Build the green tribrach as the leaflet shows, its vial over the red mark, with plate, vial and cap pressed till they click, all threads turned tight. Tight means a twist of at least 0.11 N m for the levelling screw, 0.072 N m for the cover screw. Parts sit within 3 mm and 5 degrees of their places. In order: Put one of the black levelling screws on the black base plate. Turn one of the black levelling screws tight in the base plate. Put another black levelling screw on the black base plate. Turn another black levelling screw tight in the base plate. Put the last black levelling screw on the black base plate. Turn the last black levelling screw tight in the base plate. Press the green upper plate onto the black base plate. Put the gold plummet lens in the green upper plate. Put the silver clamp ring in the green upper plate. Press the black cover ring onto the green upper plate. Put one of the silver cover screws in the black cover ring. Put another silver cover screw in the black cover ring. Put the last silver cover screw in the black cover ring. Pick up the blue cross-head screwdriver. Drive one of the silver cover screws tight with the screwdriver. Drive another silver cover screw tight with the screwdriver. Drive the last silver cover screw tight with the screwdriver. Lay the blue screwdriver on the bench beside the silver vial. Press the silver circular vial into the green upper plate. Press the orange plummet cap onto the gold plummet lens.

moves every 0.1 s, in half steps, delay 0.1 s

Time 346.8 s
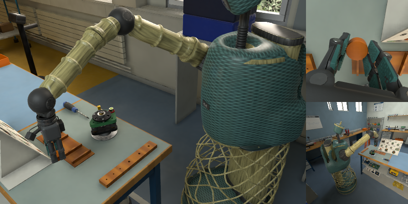C532 R403676446499600500445500584039e462582543

R546472589
R546472591e518444590
R546472591e520450590
R544472590e524454587
R544472588e529456586
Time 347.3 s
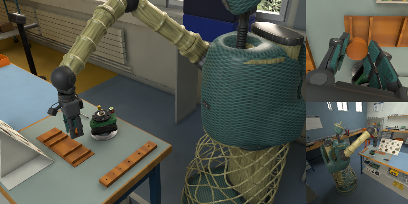C532 R416668471499600500445500584039e467564567

R544472588e531460586
R546472591e533462586
R546472591e534466589
R544474588
R540486579
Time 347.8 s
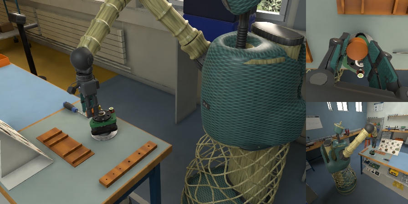C532 R429660498499600500445500584039e479551597

R534498568
R520512540
R506520513
R500516500
hold
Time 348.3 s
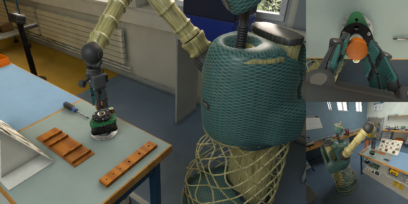C532 R434662507500600500445500584039e482549604

hold
R500500500
hold
hold
R498500498
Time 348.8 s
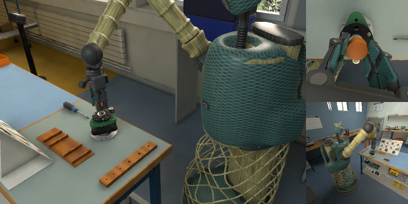C532 R434662507500600500445500584039e482549604

hold
hold
hold
hold
R502514498e493508503
R504526499
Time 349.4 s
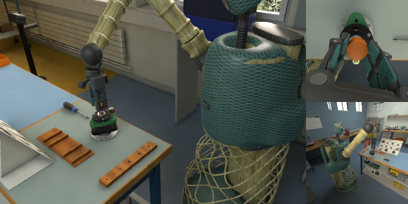C532 R434662507500600500445500584039e482549604

R502530500
R502526498
R502522498
R500516500
R500512500
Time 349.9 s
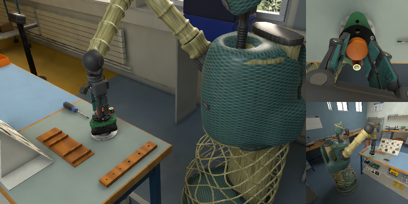C532 R434670507500600501445500584039e479551602

R500516500
R498512500
hold
hold
R498508498
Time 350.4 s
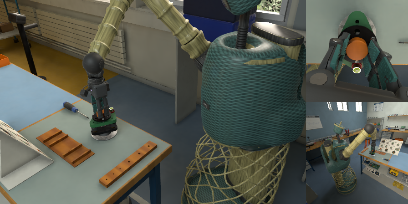C532 R434672507500600500445500584039e478552601

R498514498
R498522498
R498526498500500500500
R498528498
hold
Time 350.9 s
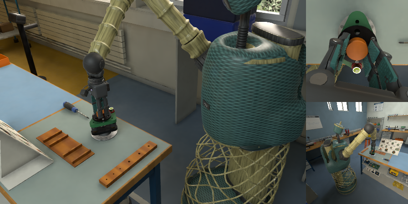C532 R434672507500600500445500584039e478552601

hold
R498520500
R498510498e491506503
R498504498
R498498498
hold
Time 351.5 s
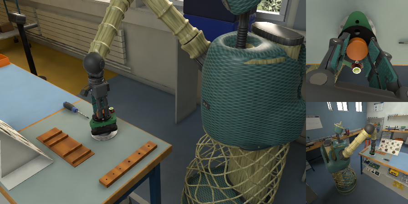C532 R434672507500600500445500584039e478552602

hold
R498496498500500500519
hold
hold
R500500500
hold
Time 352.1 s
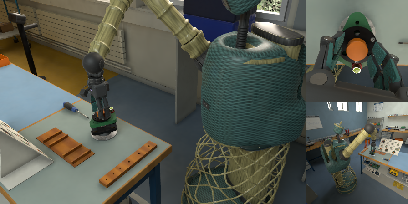C532 R434672507500600500445500584058e478552601

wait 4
R502498500
hold
R502498500
hold
hold
R500480500
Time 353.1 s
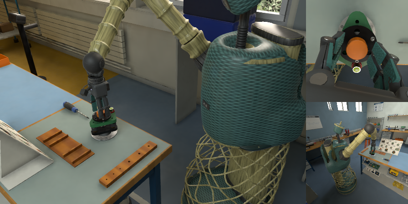C532 R434671507500600500445500584058e478552602

R502456500500500500540
R509428506500500500540e526482527
R520414511500500500540e537478536
R535414520e546474544
R548422526
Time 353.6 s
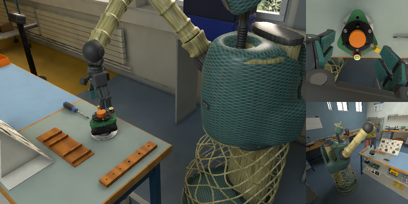C532 R437655509499600500445500584100e487546610

R552434529
R548446528
R533462520
R520478511
R510492504
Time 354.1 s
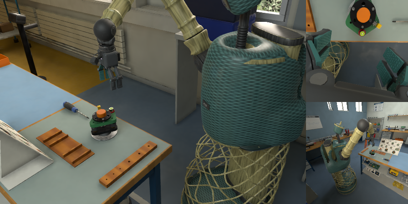C532 R449639516499600500445500584100e498541620

hold
hold
hold
hold
hold
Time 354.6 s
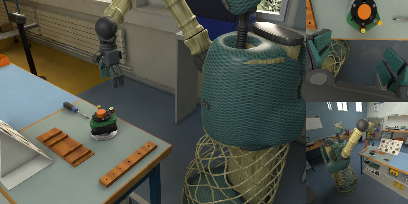C532 R449639516500600500445500584100e498541620

hold
hold
hold
hold
hold
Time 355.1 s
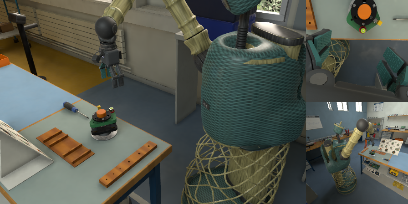C532 R449639516500600500445500584100e498541620

done
